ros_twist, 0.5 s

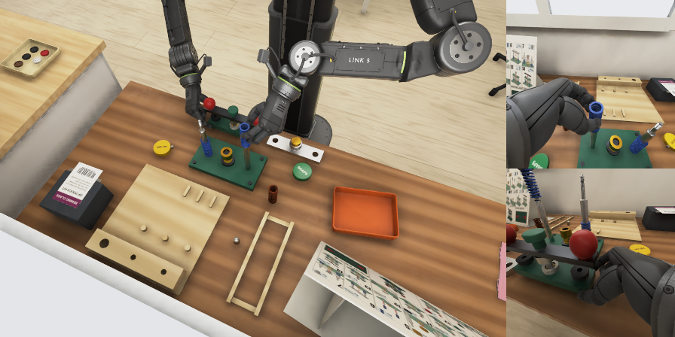R 360 -112 25, 0 68 -74, 100 0 0, 22, tips 12 16 104, 12 63 105, 5 37 53, -8 35 47, -18 35 43. L 468 61 197, 25 -61 -75, -92 -39 0, 18, tips 11 -23 104, 20 -53 106, 5 -53 105, -9 -36 47, -18 -35 43. Base. Camera 850 268 798, -43 -22 -87, -41 91 -3

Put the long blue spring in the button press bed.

right_twist: {linear: {x: 0.000, y: 0.000, z: 0.000}, angular: {x: 0.00, y: 0.00, z: 0.00}}
right_gripper: {position: 0.007}
right_thumb: {thumb_x: 0.000, thumb_y: 0.000, thumb_z: 0.000}
right_index: {index_x: 0.000, index_y: 0.000, index_z: 0.000}
right_middle: {middle_x: 0.000, middle_y: 0.000, middle_z: 0.000}
right_ring: {ring_x: 0.000, ring_y: 0.000, ring_z: 0.000}
right_little: {little_x: 0.000, little_y: 0.000, little_z: 0.000}
left_twist: {linear: {x: 0.002, y: 0.000, z: -0.028}, angular: {x: 0.00, y: 0.01, z: 0.00}}
left_gripper: {position: 0.003}
left_thumb: {thumb_x: 0.000, thumb_y: 0.000, thumb_z: 0.000}
left_index: {index_x: 0.000, index_y: 0.000, index_z: 0.000}
left_middle: {middle_x: 0.000, middle_y: 0.000, middle_z: 0.000}
left_ring: {ring_x: 0.000, ring_y: 0.000, ring_z: 0.000}
left_little: {little_x: 0.000, little_y: 0.000, little_z: 0.000}
cmd_vel: {linear: {x: 0.000, y: 0.000}, angular: {z: 0.000}}
